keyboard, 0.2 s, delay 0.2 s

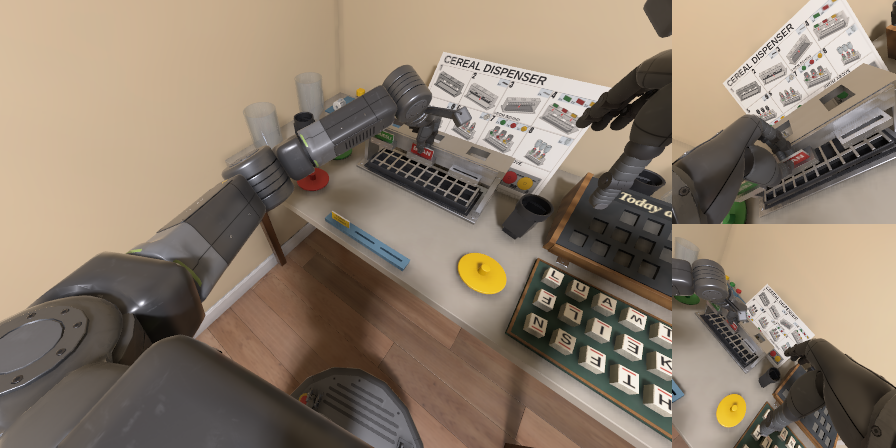R 283 180 229, 6 98 17, 35 -18 92, 96, tips 15 -12 123, 21 106 124, 4 106 125, -13 107 122, -28 104 102. L 212 389 551, 10 99 12, -60 15 -78, 2, tips 14 -36 124, 24 -53 126, 6 -53 125, -10 -43 56, -22 -42 51. Base. Head 26 48. Camera 545, -3 79 61, 100 4 0

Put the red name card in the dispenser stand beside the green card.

R> d34 f17 s17 L> a8 r18 s7 z15 thumb 1 2 1 index 0 -2 0 middle 0 -1 0 ring 0 1 5 little 0 0 3
